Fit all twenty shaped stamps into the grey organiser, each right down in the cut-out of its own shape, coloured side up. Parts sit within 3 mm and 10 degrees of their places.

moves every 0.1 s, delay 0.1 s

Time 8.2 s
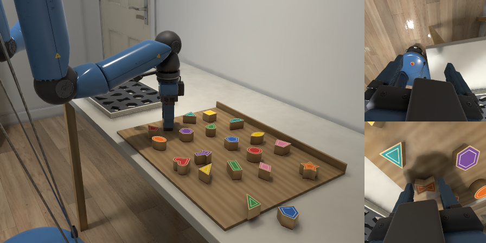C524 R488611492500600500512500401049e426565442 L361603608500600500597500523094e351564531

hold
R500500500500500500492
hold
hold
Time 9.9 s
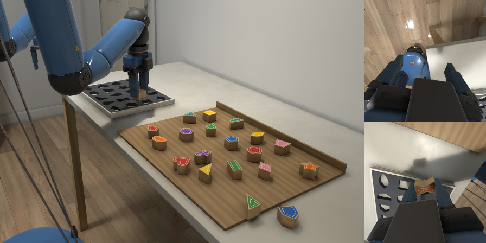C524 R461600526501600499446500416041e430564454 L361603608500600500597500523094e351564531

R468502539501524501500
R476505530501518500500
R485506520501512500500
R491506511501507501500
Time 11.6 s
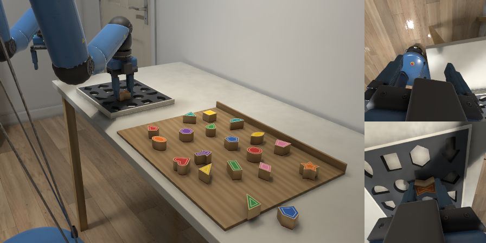C524 R447609544500600500419500442041e429561466 L361603608500600500597500523094e351564531

R499506499
hold
R500501500
hold
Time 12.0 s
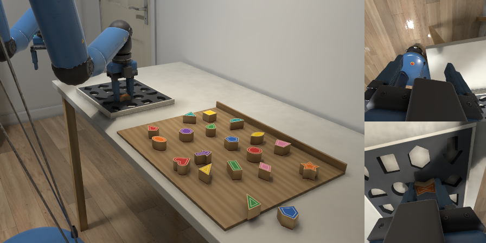C524 R447612544500600500419500442041e429561466 L361603608500600500597500523094e351564531

hold
R500500500500500500505
hold
hold
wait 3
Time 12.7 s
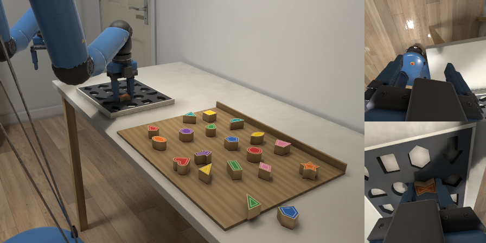C524 R447612544500600500419500442046e429561466 L361603608500600500597500523094e351564531

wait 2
R500491500
R500482499500499500500
R502479497500497500500
R504482494500492500500
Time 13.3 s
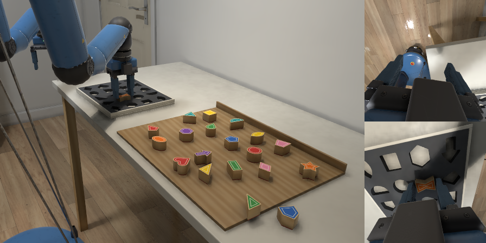C524 R447608544500600500419500442046e429561466 L361603608500600500597500523094e351564531

R507487486500483500500
R510492477500474500500
R515497468499464500500
R519499462500456499500
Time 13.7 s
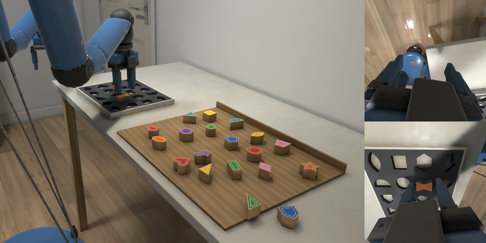C524 R450602538500600501436500423046e430562462 L361604608500600500597500523094e351564531

R520500459500453500500
R519500459499452500500
R519500460499452499500
R520500460500452499500
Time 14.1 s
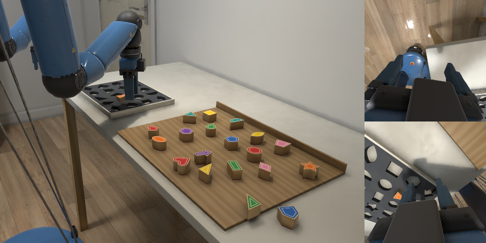C524 R458602520500600501500501400046e428565450 L361603608500600500597500523094e351564531

R519500461500454500500
R519501461499455500500
R519501461499454499500
R519500461499454499500
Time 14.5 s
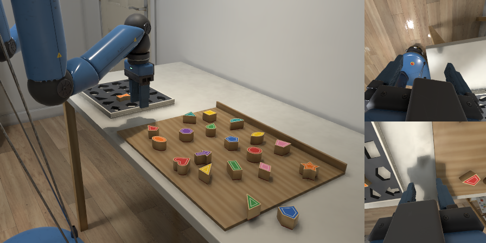C524 R466602503499600501565501424046e423565439 L361603608500600500597500523094e351564531

R518500462499456499500
R518500464499457500500
R516502469500463500500
R512505475500471499500
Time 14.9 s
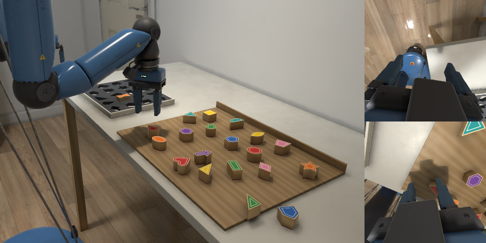C524 R474602486499600500598501482046e418565435 L361603608500600500597500523094e351564531

R508506484499481499500
R505505491499489499500
R502504496
hold
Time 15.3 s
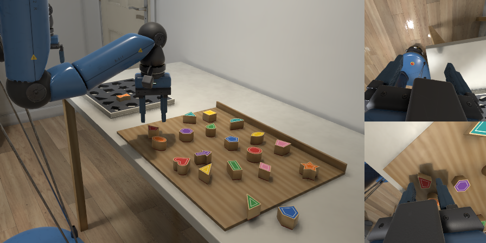C524 R478604479500600500599500514046e415565434 L361603608500600500597500523094e351564531

R500500500500500500500
hold
hold
R500504500
R500510500
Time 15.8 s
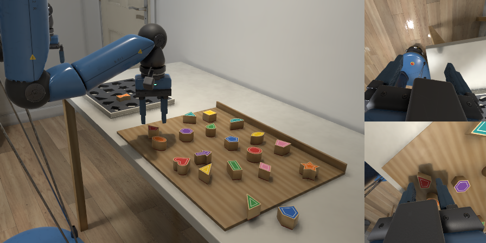C524 R478604478500600500599500515046e414565434 L361603608500600500597500523094e351564531

R500514500
R500514500500500500489
R500511500
R500507500
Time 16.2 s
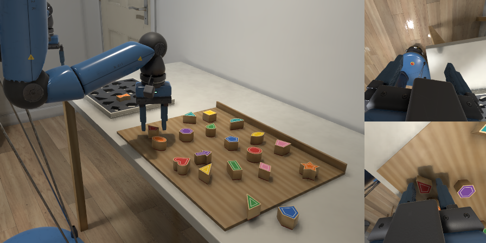C524 R478610478500600500599500515046e414564433 L361603608500600500597500523094e351564531

R500503500
hold
hold
R500500500500500500492
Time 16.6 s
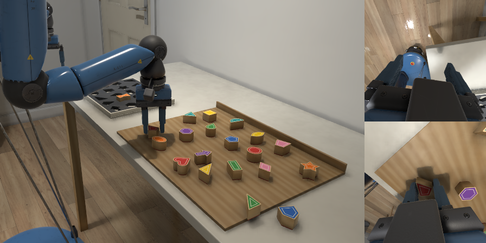C524 R478612478500600500599500515035e413564433 L361603608500600500597500523094e351564531

hold
hold
hold
R500491500
R500482500
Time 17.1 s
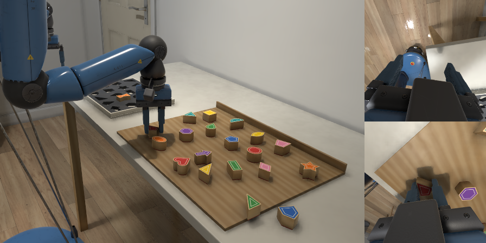C524 R478611478500600500599500515030e413564433 L361603608500600500597500523094e351564531

R498476503500503500500
R494475508500506500500
R486482517500513500500
R479491526500522501500
